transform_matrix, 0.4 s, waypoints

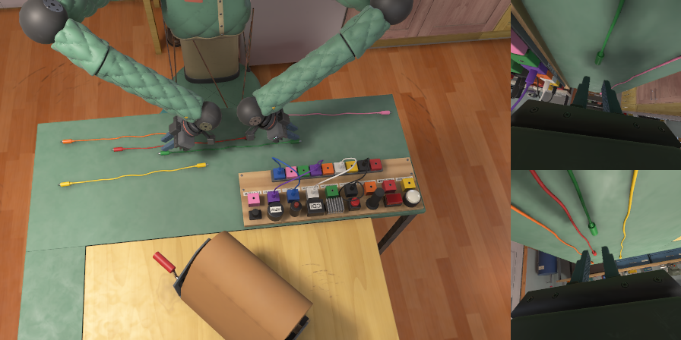R 672 -175 65, -1 -70 -71, 100 -2 0, 23. L 673 250 65, 1 70 -71, -100 0 -1, 23. Base. Camera 1468 -5 1451, -43 7 -90, 11 99 2
right matrix: 0.017 1.000 -0.013 0.672 0.714 -0.022 -0.700 -0.175 -0.700 0.003 -0.714 0.065; gripper: 0.023
left matrix: 0.007 -1.000 0.005 0.673 -0.712 -0.001 0.702 0.250 -0.702 -0.009 -0.712 0.065; gripper: 0.023
base: 0.000 0.000 0.000

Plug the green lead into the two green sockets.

right matrix: 0.013 1.000 -0.010 0.672 0.706 -0.016 -0.708 -0.177 -0.708 0.002 -0.706 0.064
left matrix: 0.001 -1.000 0.006 0.672 -0.705 0.003 0.709 0.250 -0.709 -0.005 -0.705 0.064
